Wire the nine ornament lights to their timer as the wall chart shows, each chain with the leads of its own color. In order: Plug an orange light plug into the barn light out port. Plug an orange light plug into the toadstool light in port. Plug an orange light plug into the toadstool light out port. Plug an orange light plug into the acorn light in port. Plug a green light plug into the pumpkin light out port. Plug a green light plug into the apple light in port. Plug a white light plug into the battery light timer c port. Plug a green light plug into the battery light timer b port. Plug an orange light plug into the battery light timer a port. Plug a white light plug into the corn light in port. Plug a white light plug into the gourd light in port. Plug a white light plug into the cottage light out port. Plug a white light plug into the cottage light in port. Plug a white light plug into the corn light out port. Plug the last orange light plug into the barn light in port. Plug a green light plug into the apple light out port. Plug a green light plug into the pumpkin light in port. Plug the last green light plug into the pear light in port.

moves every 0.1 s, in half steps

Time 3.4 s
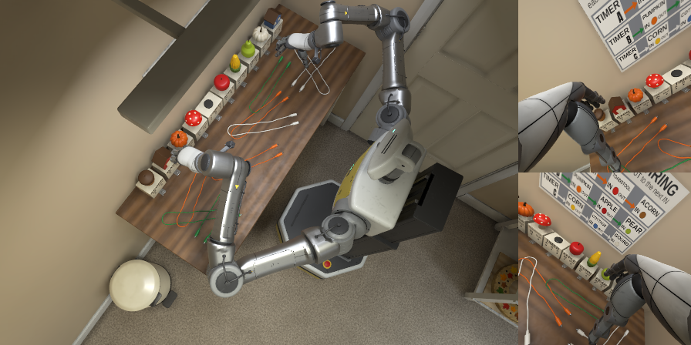C574 R549810452500600500413500549104t509490633i525612635m507613635r489613631e644789478 L462801341500600500587500451103t509510633i525388635m506387635r489387631e490790248

R502498498 L502498498
R502494498 L502494498
R502484498e496488501 L502484498e499486504
R502468500e496472501 L502468498e498472502
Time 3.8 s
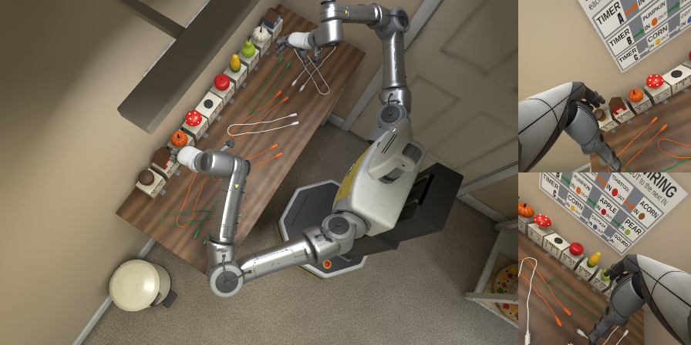C574 R549808452500600500413500549104t509490633i525612635m507613635r489613631e644788478 L462799341500600500587500451103t509510633i525388635m506387635r489387631e490789248

R502454500e496458501 L502454498e498458502
R503446497e494452501 L503446497e499452504
R502440498e492450500 L502440498e497448507
R502444498e494452499 L502444500e497450507
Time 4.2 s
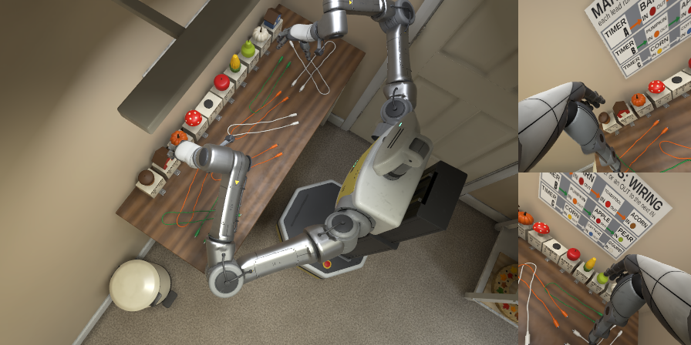C574 R549798452500600500413500549104t509490633i525612635m507613635r489613631e644777478 L462789341500600500587500451103t509510633i525388635m506387635r489387631e490779248

R502456498e496460501 L502454500e499458504
R502458498e496462501 L502458498e498462502
R502454498e496460501 L502456498e498460502
R502454498e496460501 L502456498e499460504
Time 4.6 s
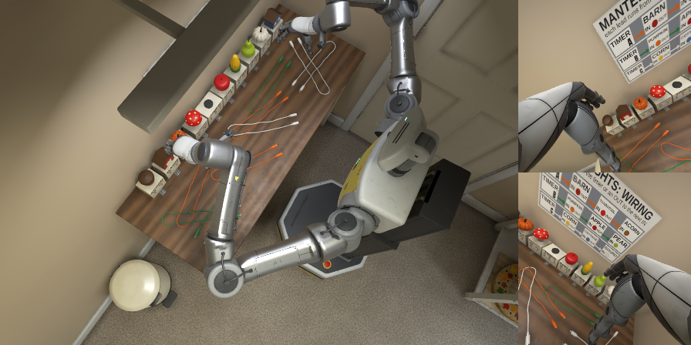C574 R549787452500600500413500549104t509490633i525612635m507613635r489613631e643768478 L462778341500600500587500451103t509510633i525388635m506387635r489387631e490769249

R502462498e496466501 L503462497e498464502
R502462500e496466501 L504462499e498464502
R502464500e498466500 L502466500e498466502
R503476497e500472500 L502476498e498474500
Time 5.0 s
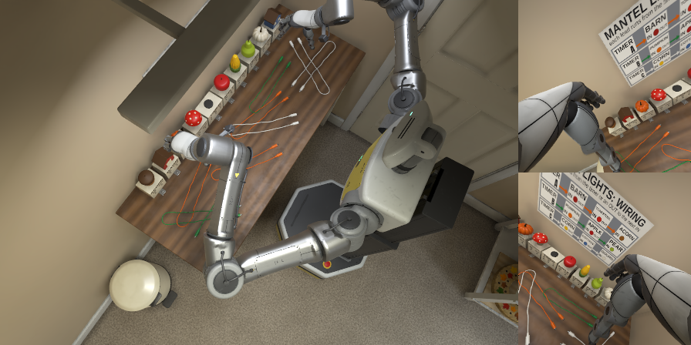C574 R549781452500600500413500549104t509490633i525612635m507613635r489613631e644760478 L462772341500600500587500451103t509510633i525388635m506387635r489387631e490761248

hold
L502496498
hold
R500496500
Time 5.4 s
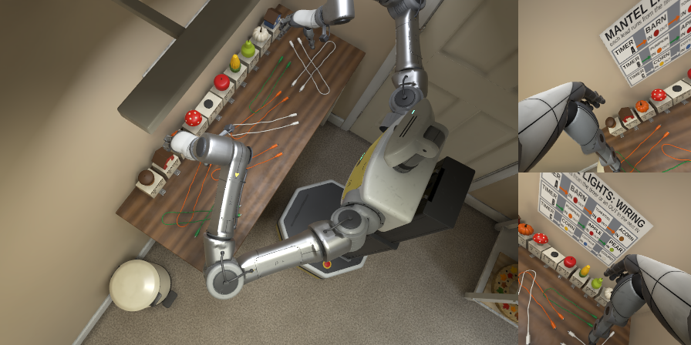C574 R549780452500600500413500549104t509490633i525612635m507613635r489613631e644758478 L462771341500600500587500451103t509510633i525388635m506387635r489387631e490760248

hold
hold
Li498500500m499514500r500505501
Li495500500m498542489r499529498
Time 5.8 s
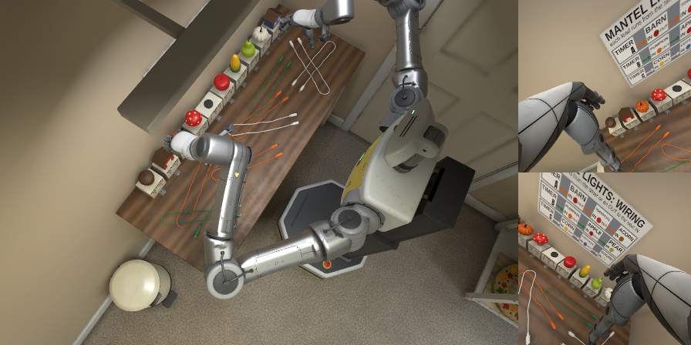C574 R549780452500600500413500549104t509490633i525612635m507613635r489613631e644758478 L462771341500600500587500451101t509510633i524388635m506398635r489391632e490760248

Li493500500m500559463r499563474
Li494500500m501545449r500559447
Lm502519461r504531450
Lr501507473
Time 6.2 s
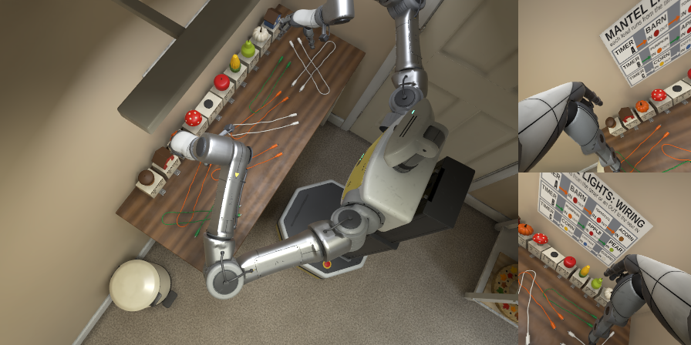C574 R549780452500600500413500549104t509490633i525612635m507613635r489613631e644758478 L462771341500600500587500451073t509510633i517388634m506453583r489457579e490760248

Lm500500495r501502491
Lr500500494
hold
hold
Lr500499500
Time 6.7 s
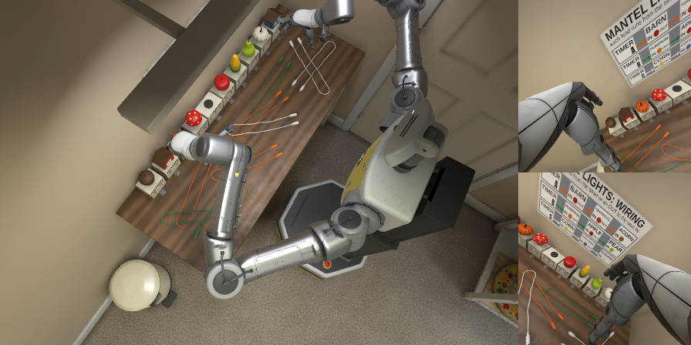C574 R549780452500600500413500549104t509490633i525612635m507613635r489613631e644758478 L462771341500600500587500451073t509510633i517388634m506453580r489456571e490760248

hold
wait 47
R506522501497500503500t500502501i500498501m500498500r500498500 L501522504504498499500t501496500i500507501
R511548504491500506500t501505501i500494501m500494500r500494500 L498548509505498497500t501492501i500510501
R514566507484500510500t501508500i500491500m500491500r500491500 L497572513509496494500t502490501i500512501
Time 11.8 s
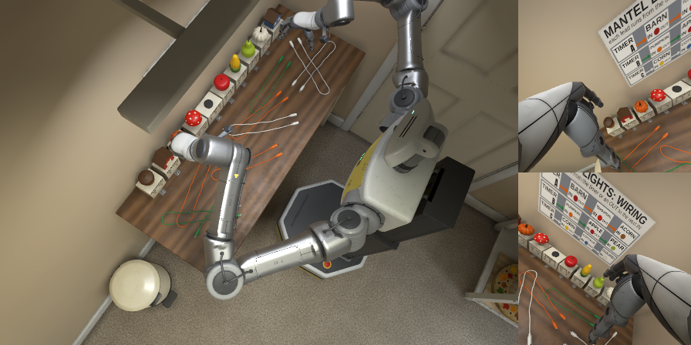C574 R550785452498600497413500549100t509493634i525608636m507610635r489610631e648760478 L461776342501600502587500452065t509505634i517395635m506453580r489456572e490763248

R514572509478500513500t502510500i500493499m500490500r500490500 L498584517513494493500t502490500i500510500
R517576511476500513500t502510500i500496498m500490500r500490500 L498594519515494493500t502490499i500510496
R517576511478500513500t502510500i500495499m500490500r500490500 L496600519515494495500t502490496i500510493
R516576509477500515500t502510500i500492500m500489500r500490500 L494602518515494495500t502490493i499509491
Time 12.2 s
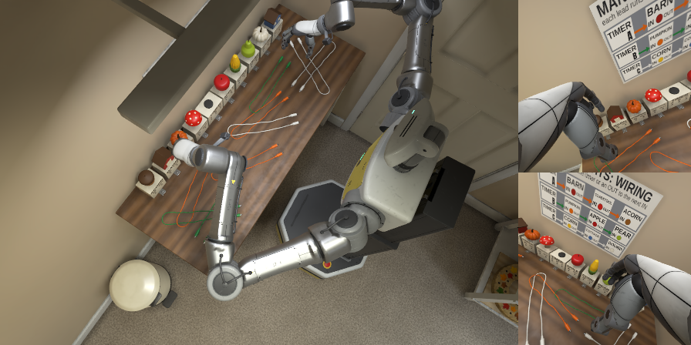C574 R552800454490598481413500549076t511506634i525599635m507597635r489597631e662765476 L460795347506599511589500455044t512492633i517410631m506453580r489456572e491776246

R514578509477500515500t502510500i500490500m500489500r500490500 L496604517515494493500t503491490i500509492
R514578509476502513500t502510500i500490500m500489500r500489500 L496602519515494493500t502491492i500504495
R514576509478502513500t502510500i500490500m500490500r500489500 L496602519515492495500t501497496i501504498
R514572507478500513500i500490500m500495500r500495500 L496602519515492495500t500499499i500503500e520572500
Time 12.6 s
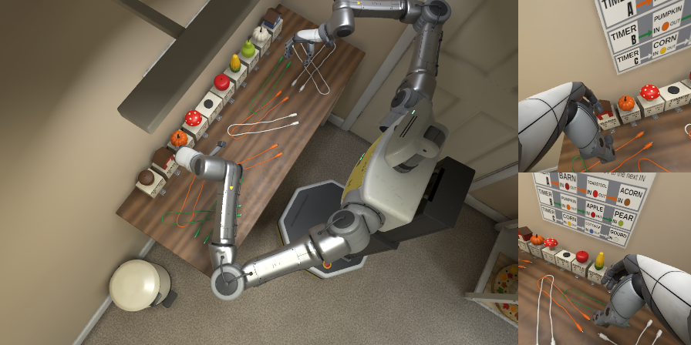C574 R555817456481592465413500549049t513519634i525586635m506582635r489583631e673771473 L459816352510597522591500459029t515481622i517419623m506453580r489456572e495792245

R513562505478500513500t500502500i500495500m500497500r500497500 L496604519515494495500
R511548506482500512500t500498500i500499500m500499500 L496604519515494495500t500498500
R507534503488500509500t500506499i500497499m500497499 L496604519515494495500t500497500
R504516499493500504500t500500501i500499500m500499500 L496602519516492497500t500500501i500502500
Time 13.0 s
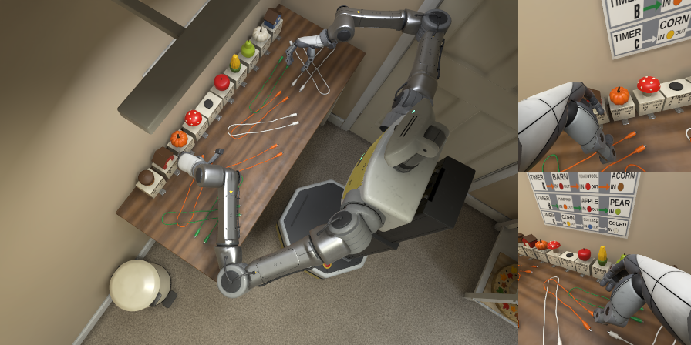C574 R556827457474585454413500549042t514522634i525580635m506579635r489580631e678781470 L458838357514594532593499463027t515480622i517421624m506453580r489456572e500807246

Rt500501500 L496602519516492497500t500496499i501506498m500500498r500500498
Rt500509499i500495500m500498500 L498600519518494496500t500499500i500499500m500501500r500501500
Rt500501500i500499500m500501500 L500594516518494496500t500498499i500501500r500501500e536564515
R502498498m500501500 L499580515516492497500i499497501m500500501r500500501
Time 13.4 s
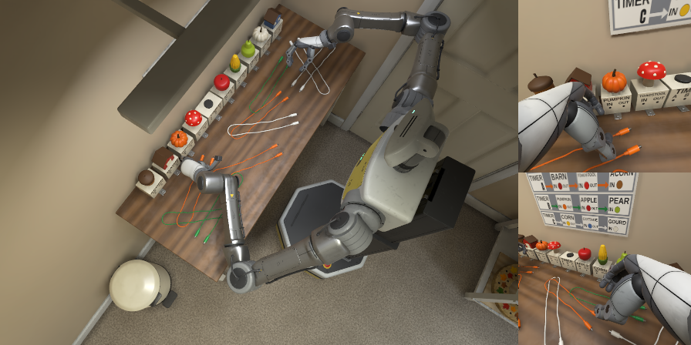C574 R556828457474584453413500549033t515527634i525577635m506578635r489580631e679782470 L458859362515589543595500467023t515478622i517423623m506453580r489457571e508822248

L501564512516492497500
L502546508514494497500i500498500
Rt500499500 L501532504510496498500
L500514502
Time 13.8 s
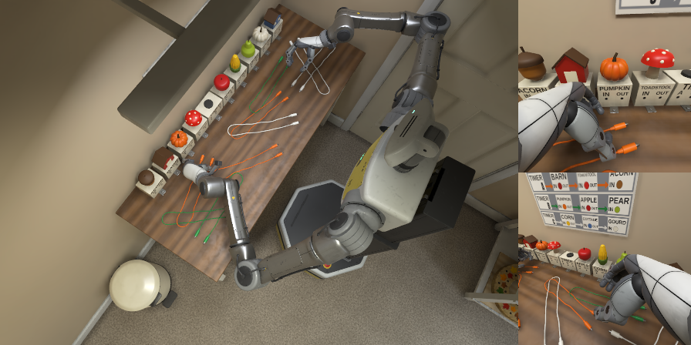C574 R556828457474584453413500549039t514523634i525579635m506579635r489580631e679782470 L458870364516584551596500471024t515477622i517421623m506453580r489457572e513830250

L500504500
hold
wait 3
R501496496 L501496496
R503496495
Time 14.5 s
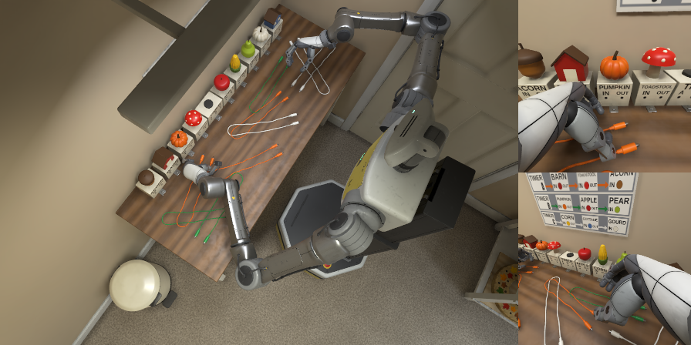C574 R556828457474584452413500549040t514523634i525579635m506579635r489580631e679782470 L458870365515584552596500471024t515477622i517421623m506453580r489457572e514831251

R503496495
hold
hold
L505510521500502500500t500499500i500502500
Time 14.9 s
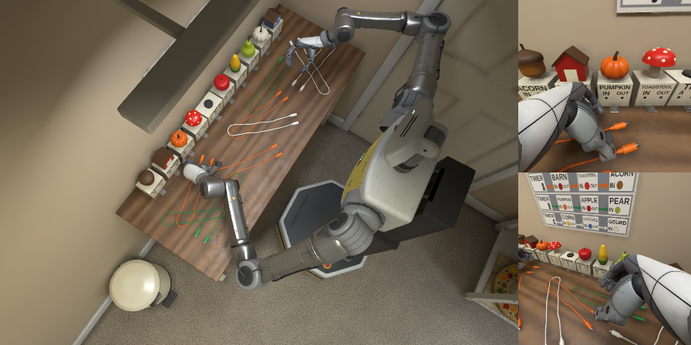C574 R557828456474584453413500549040t514523634i525579635m506579635r489580631e679782470 L458870364515584552596500471024t515477622i517421623m506453580r489457572e514831250

L509524541t501495500i501505500
L508530537500502500500
L506528519t500496500i500505500
L503524505t501496500i500504500
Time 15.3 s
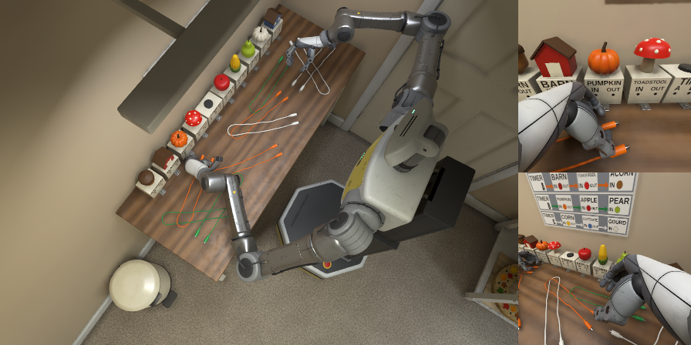C574 R557828457474584452413500549040t514523634i525579635m506579635r489580631e679782470 L459876372517584552595500470017t516473622i518426623m506453580r489457572e515834257

L502520498t500500501i499500500
L501520496t500494499i501506498m500500499r500500499
Lt501488497i502513495m500500497r500500497
Lt501484495i503517493m500500496r500500497
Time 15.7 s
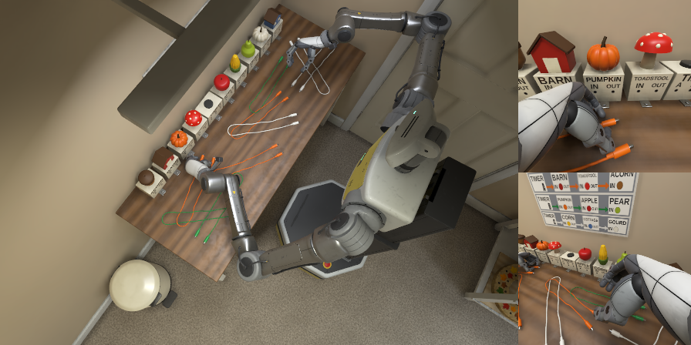C574 R557828456474584453413500549040t514523634i525579635m506579635r489580631e679782470 L459877371517584551595499470010t517468621i518431622m506453579r489457571e515835258

Lt499503502i499496502m500500502r500500501
Lt498508504i498490505m500500502
Lt498510504i498490505m500500502
Lt498510504i498492504m500500501
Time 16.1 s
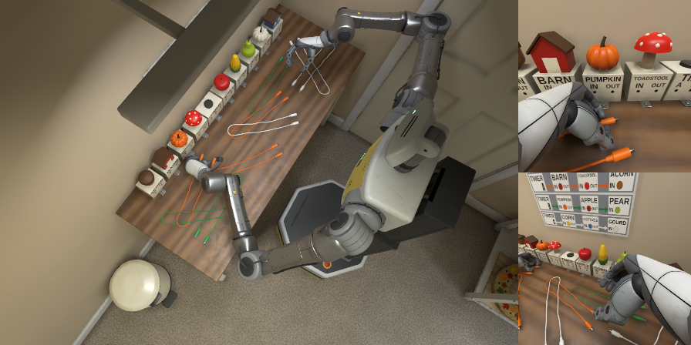C574 R557828456474584453413500549040t514523634i525579635m506579635r489580631e679782470 L459878372516584552595500470005t517465621i518433622m507453579r489457571e515835258

Lt499506503i499495503
Lt500498501i500502501
L502506498t500497501i500504501
Lt500496501
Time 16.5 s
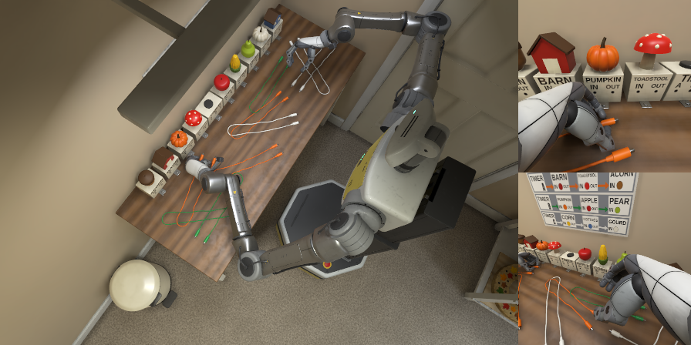C574 R557828456474584453413500549040t514523634i525579635m506579635r489580631e679782470 L459877372516584552595500470005t517465622i518434623m507453580r489457571e515835258

Lt500496500i500505500
Lt501496500i501505500
L503506497t501496500
Lt500495499i500505498
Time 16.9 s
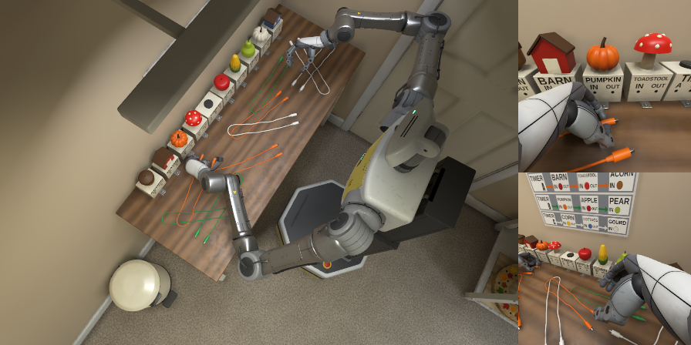C574 R557828456474584453413500549040t514523634i525579635m506579635r489580631e679782470 L459877372516584552595500470000t518462622i519437624m507454580r489457571e515835258

Lt501487495i502513493m500500497r500500497
Lt502479490i504520487
Lt502478491i504520488m500500496r500500497
Lt502478491m500500497r500500497
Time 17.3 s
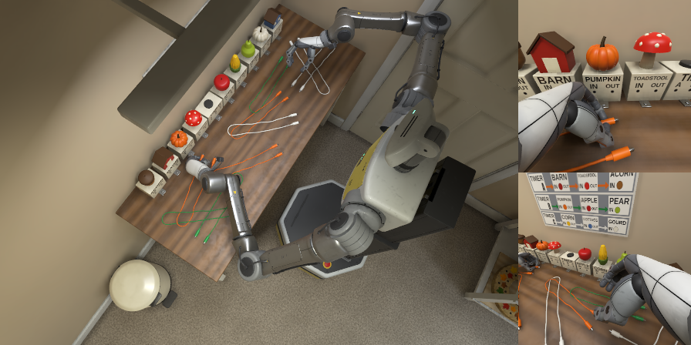C574 R557828457474584453413500549040t514523634i525579635m506579635r489580631e679782470 L459878372516584552595500470000t518461621i520439622m507453576r489457568e516835258

L500494498t502478491m500500497r500500497
L500480498t502479491m500500497r500500497
L502466498502494500500t502479490m500500497r500499497
L503460493500486502500t501485494i502514493m500500497r500499497e500498500
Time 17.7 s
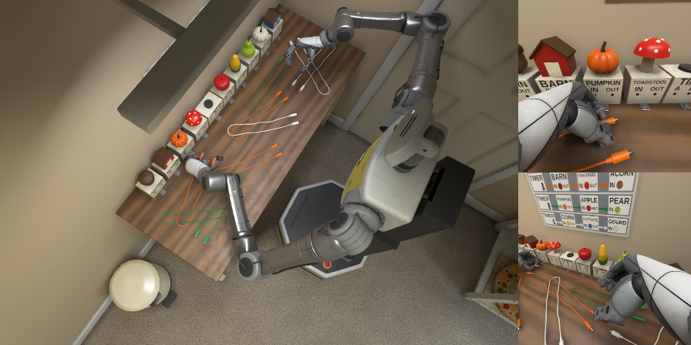C574 R556828457474584452413500549040t514523634i525579635m506579635r489580631e679782470 L459874372516584552596500472000t518460621i520439622m507453572r489456564e515835258

L504462489500476502500t501490496i501509496m500500497r500499497
L503464485498468500500t501488495i501511495m500500497
L502470481498462498500t501486494i502513493m500499498r500499498
L499472478498460500500t502483493i503516492r500498499
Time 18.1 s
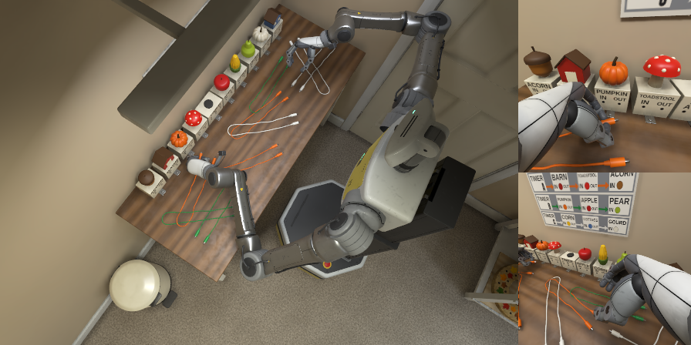C574 R557828456474584453413500549040t514523634i525579635m506579635r489580631e679782470 L459867369504584553600500493000t518460622i519439623m507453568r489455561e518838259

L498476474498460500500t502481492i504518490m500498499
L497484470498460500500t502479490i503520488
L495488466498460500500t503478490e513518522
L491494467498460500500t502478490
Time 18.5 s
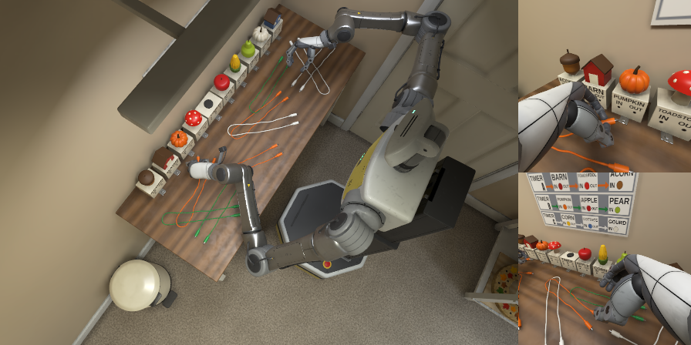C574 R557828457474584453413500549040t514523634i525579635m506579635r489580631e679782470 L457863363489585552598500521000t518460622i520439623m507451567r489453560e523843263

L487498468498460498500t503478490i503519488
L485504470498460498500t503478489
L482508473498460500500t503478489
L479512478498460500500t503478490e505506542
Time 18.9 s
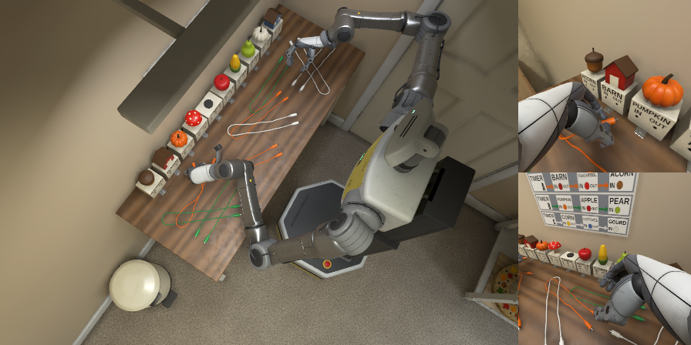C574 R557828457474584453413500549040t514523634i525579635m506579635r489580631e679782470 L454864357475585546588500548000t518460622i519439623m507451567r489453560e526846269

L476514485498460498500t503478490
L473516490498460498500t503478490i504519489
L473518498498460498500t503478490
L473516506498460498500t503478490
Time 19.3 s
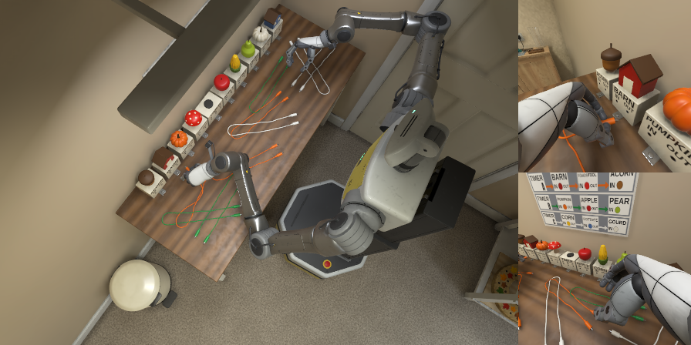C574 R557828456474584453413500549040t514523634i525579635m506579635r489580631e679782470 L448867355464586536570499571000t518460622i519439623m507451567r489453560e526847280

L475514509498466500500t503478490
L476512511498474500500t503478490
L483508508498484500500t503479490
Lt503480490i504518490
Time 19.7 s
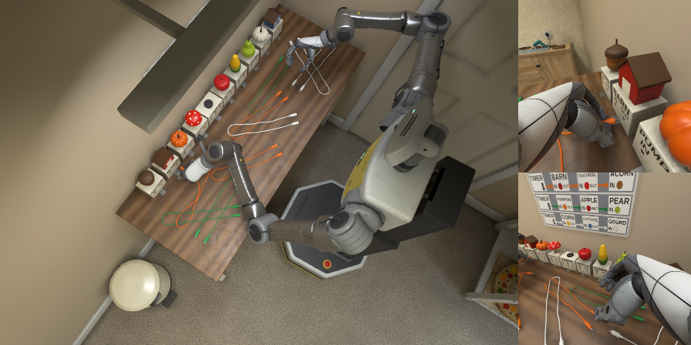C574 R557828457474584453413500549040t514523634i525579635m506579635r489580631e679782470 L442870357458587528555500583000t518460622i519439623m507451567r489453560e525845292

L500498498500498500500t502483492i503515492
L502498498t502488495i502510495m500500499r500500499
Lt501491496i501507497
Lt501491496
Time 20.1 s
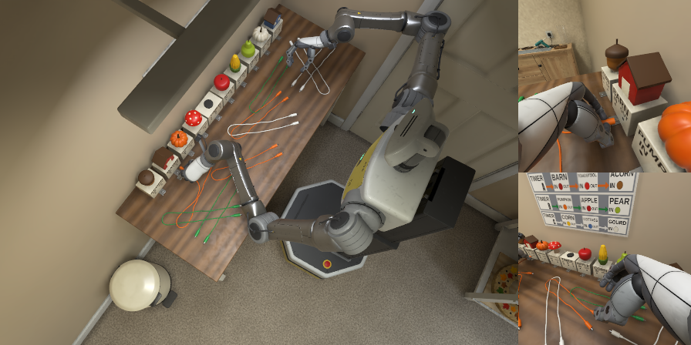C574 R557828456474584453413500549040t514523634i525579635m506579635r489580631e679782470 L442870357458587527554500584000t518460622i519439623m507451567r489453560e525845293

L498500500500498502500m500500501
L495504505503494503500r500500501
L492504508503494503500e493492514
L491500506
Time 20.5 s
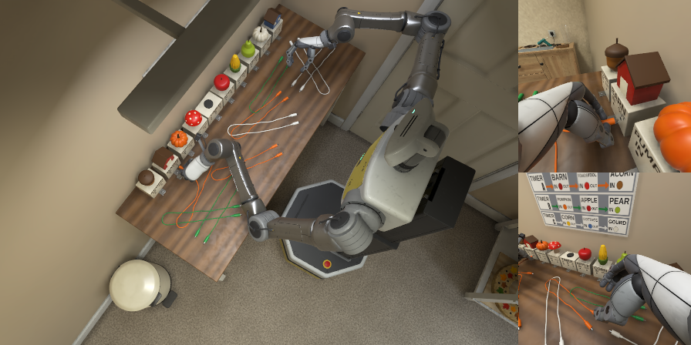C574 R557828457474584453413500549040t514523634i525579635m506579635r489580631e679782470 L441871358456586527552500585000t518460622i519438623m507451568r489453560e524844294

L493498504
L494498501
L494498501t501490497i502510496
L494498501t501487495i502512494
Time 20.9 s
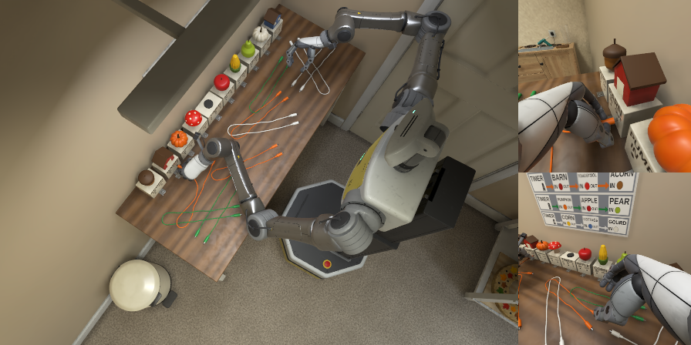C574 R557828456474584453413500549040t514523634i525579635m506579635r489580631e679782470 L440871359455585527552500586000t518460621i519438623m507451568r489453560e523843295

L495498503t502485494i503514493
Lt502482493i503517491
L494500501t503480491i504518489
L493500504t503478490i502521487
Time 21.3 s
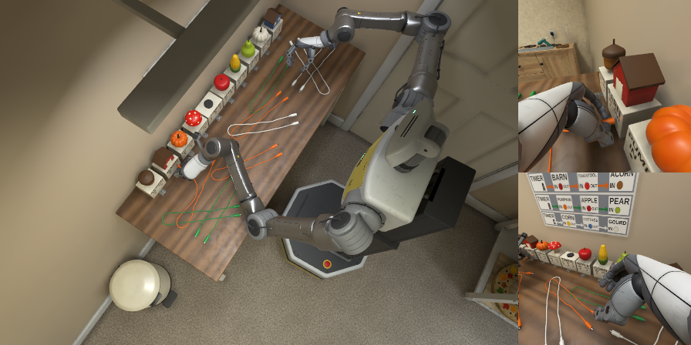C574 R557828456474584453413500549040t514523634i525579635m506579635r489580631e679782470 L439871359455585527552500586000t518460622i521439623m507451568r489453560e523843296

L493498504t503478489
L492498502t503478489i504520488
L490498502t503478489
L491498504t503478490i504520489
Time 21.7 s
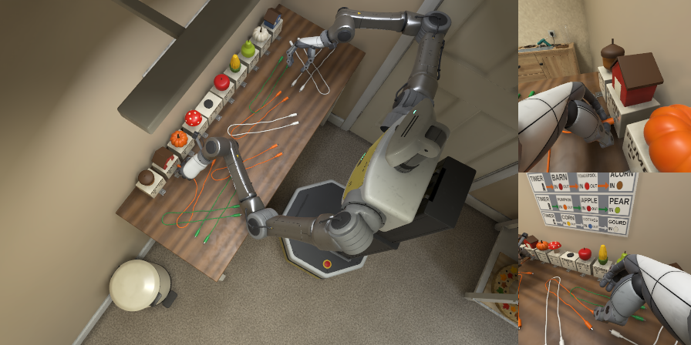C574 R557828456474584453413500549040t514523634i525579635m506579635r489580631e679782470 L439871360455586527552500586000t518460622i520439622m507451568r489453560e523843296

L491498504t503477490
L489498505t503477489
Lt503477489
Lt503477489
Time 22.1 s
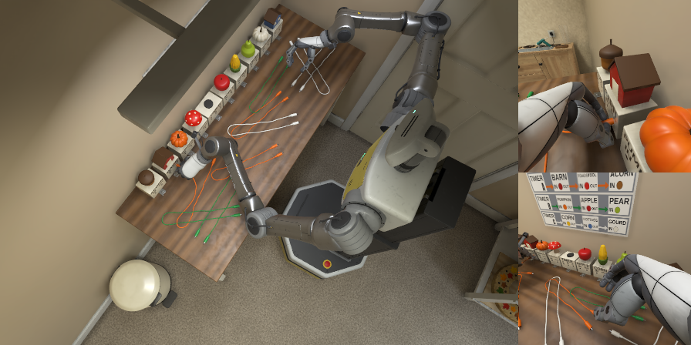C574 R557828457474584453413500549040t514523634i525579635m506579635r489580631e679782470 L438871360455586527552500586000t518460622i519440623m507451568r489453560e522842297

L498500500t503477489
L502500498t503477489
L503500497t503477489
Lt503477489
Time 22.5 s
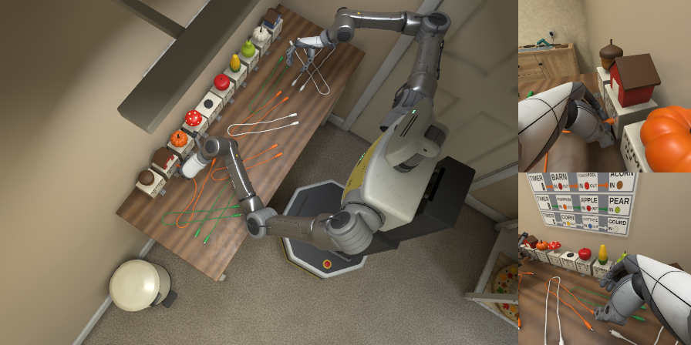C574 R557828457474584453413500549040t514523634i525579635m506579635r489580631e679782470 L438871360455585527552500586000t518460622i519439623m507451568r489453560e522842297

Lt503477489
Lt503477489
Lt503479490i504518490
Lt501490496i501509496
Lt500501500i500501500
L500500498i500499500
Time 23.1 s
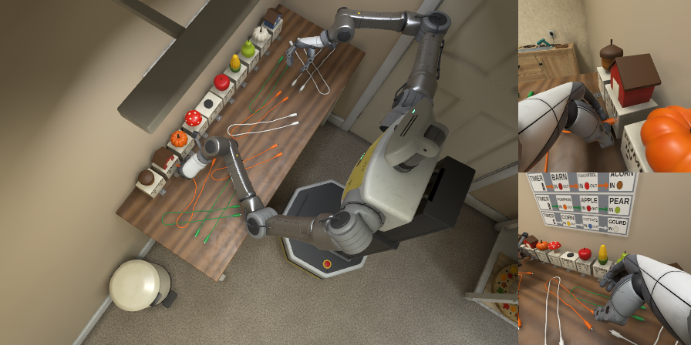C574 R557828456474584453413500549040t514523634i525579635m506579635r489580631e679782470 L438870360455585527552500586000t518461622i519438623m507451568r489453560e523842297

L500500498t500501500
Li500499500
Lt500501500i500498500
Lt499506500i499494500m500501502r500501502
Lt498511500i498489500m500501506r500502505
Lt498512500i498488500m500500506r500503507
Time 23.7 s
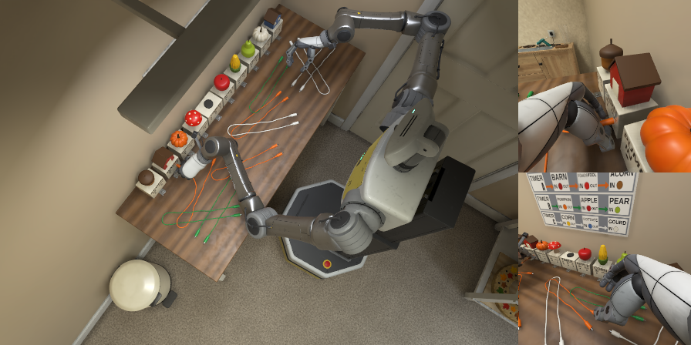C574 R557828457474584453413500549040t514523634i525579635m506579635r489580631e679782470 L438871360455585527552500586010t517468622i518431623m507452570r489455563e523842297

Lt499510500i499490500m500500507r500502507
Lt499505500m500500506r500501505
Lm500501505r500500503
hold
